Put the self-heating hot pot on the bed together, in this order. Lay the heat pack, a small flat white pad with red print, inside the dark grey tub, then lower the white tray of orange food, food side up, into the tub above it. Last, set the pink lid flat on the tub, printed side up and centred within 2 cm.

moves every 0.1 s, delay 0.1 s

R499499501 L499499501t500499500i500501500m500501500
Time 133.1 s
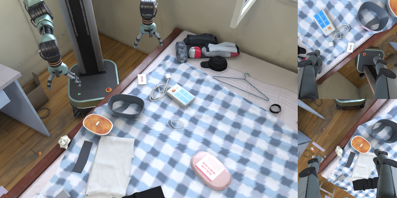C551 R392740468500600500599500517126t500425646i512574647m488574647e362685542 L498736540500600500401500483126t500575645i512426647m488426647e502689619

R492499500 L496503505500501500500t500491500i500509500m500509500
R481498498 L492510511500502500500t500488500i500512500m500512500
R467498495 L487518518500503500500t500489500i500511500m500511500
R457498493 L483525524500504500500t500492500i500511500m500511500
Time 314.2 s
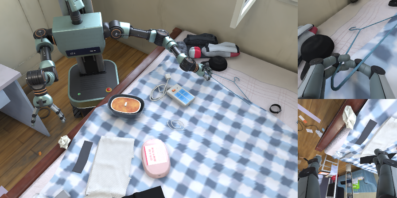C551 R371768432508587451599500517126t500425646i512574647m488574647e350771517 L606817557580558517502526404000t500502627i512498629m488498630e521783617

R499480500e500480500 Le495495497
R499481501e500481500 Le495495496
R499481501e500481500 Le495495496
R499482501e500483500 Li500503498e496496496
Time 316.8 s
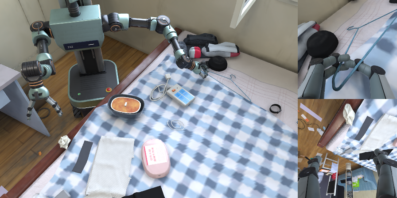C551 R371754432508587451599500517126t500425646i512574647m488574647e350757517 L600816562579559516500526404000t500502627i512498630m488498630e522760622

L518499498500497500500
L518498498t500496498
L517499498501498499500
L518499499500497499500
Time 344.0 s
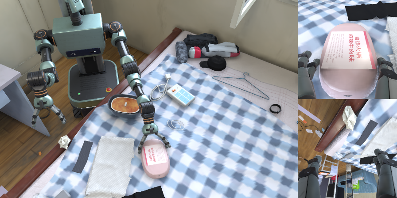C551 R371770432508587451599500517126t500425646i512574647m488574647e350773517 L504824420516563424401507485126t500581642i512410637m488425644e469786541

Lt500477509
L500500502t500477509i500496498
Lt500476508
hold
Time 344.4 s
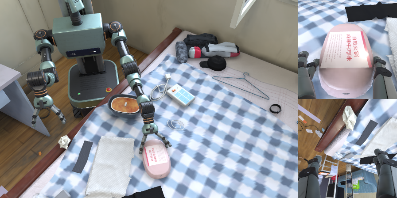C551 R371770432508587451599500517126t500425646i512574647m488574647e350773517 L504823420516562423401506485126t500572647i512405635m488424644e469786540

Lt500485505
hold
L500501503
L500500507505498501500
L499499512509496502500
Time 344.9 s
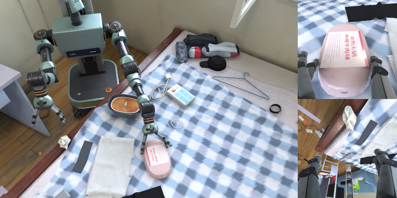C551 R371771432508587451599500517126t500425646i512574647m488574647e350773517 L504823420516562423401506485126t500568650i512404634m488424643e469786541

L499499516512495502500
L499499518513494503500
L499499518512494503500
L499499519511494503500
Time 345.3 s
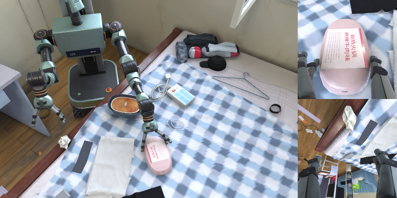C551 R371770432508587451599500517126t500425646i512574647m488574647e350773517 L504823426518574435402506479126t500567650i512404634m488425644e469783540

L499499519510494503500
L499500518510494503500
L499500517509494503500
L499500516508495502500
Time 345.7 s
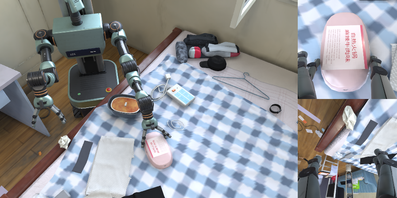C551 R371770432508587451599500517126t500425646i512574647m488574647e350773517 L504823433519583448404504472126t500567650i512404634m488427644e468782539

L500501511505497501500
hold
L500501502501500500500
hold
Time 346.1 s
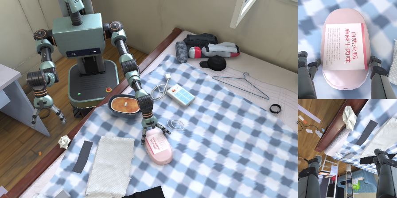C551 R371770432508587451599500517126t500425646i512574647m488574647e350773517 L504823437520587454406504467126t500567650i512404634m488428645e468781539

hold
Lt500492503m500512503
Lt500497501m500504501
Lt500501500m500499500
Lt500502499m500497500
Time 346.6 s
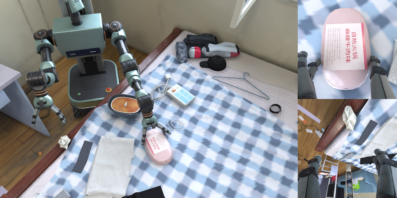C551 R371770432508587451599500517126t500425646i512574647m488574647e350773517 L504823437519587455406504467126t500568650i512404634m488428645e469780539

Lt500503498m500497500
Lt500504498m500497500
Lt500522486i500497498m500482490
Lt500530479i500496496m500477486
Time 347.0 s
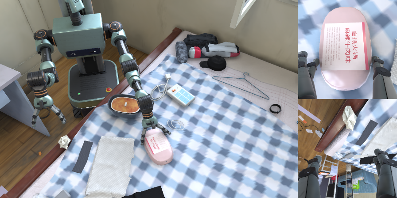C551 R371771432508587451599500517126t500425646i512574647m488574647e350773517 L504824437520587455406505467126t500573647i512404634m488422644e468780539

Lt500523483i500496496m500483489
Lt500509492
Li500497497
hold
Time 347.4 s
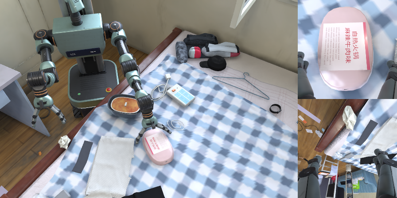C551 R371770432508587451599500517126t500425646i512574647m488574647e350773517 L504824437520587455406505467126t500598630i512399630m488403632e468780539

hold
hold
L503500495493499496500t500498502i500506504m500503502
L507501489487498492500
L508504487484497490500i500506503
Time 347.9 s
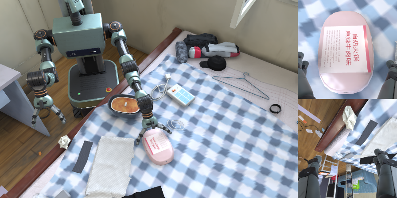C551 R371770432508587451599500517126t500425646i512574647m488574647e350773517 L505824435523583450406506466126t500597631i512401631m488404633e468783539

L507503488485497491500t500497502i500501501
L504506493490499494500t500499500i500502501
L502505497495500497500
L501503500498500499500
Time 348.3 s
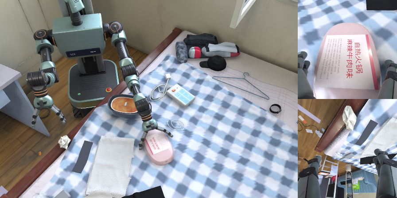C551 R371770432508587451599500517126t500425646i512574647m488574647e350773517 L508825430532571437408509463126t500595632i512405633m488405634e467794543

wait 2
Lt500499501
Lt500499502
hold
Lt500496503i500504503m500503502
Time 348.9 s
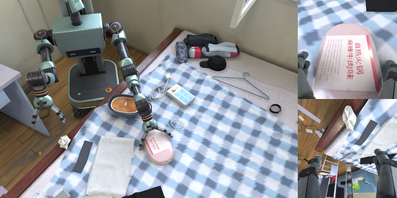C551 R371770432508587451599500517126t500425646i512574647m488574647e350773517 L508826430532570436408508462126t500596631i512406634m488405634e467795543

Lt500488509i500512509m500511508
Lt500485510m500511507
Lt500485510i500512508m500510506
L501504502t500484509i500515506m500514507
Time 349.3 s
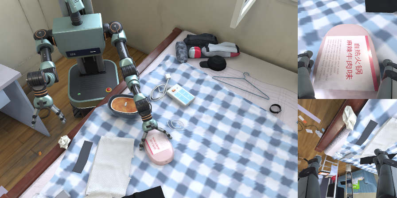C551 R371770432508587451599500517126t500425646i512574647m488574647e350773517 L508825430532570436408508463126t500591636i512414640m488413639e467795543

Lt500485508i500515504m500512506
Lt500486506i500512502m500511504
Lt500498501i500505501m500499500
Lt500492503i500505502m500502501
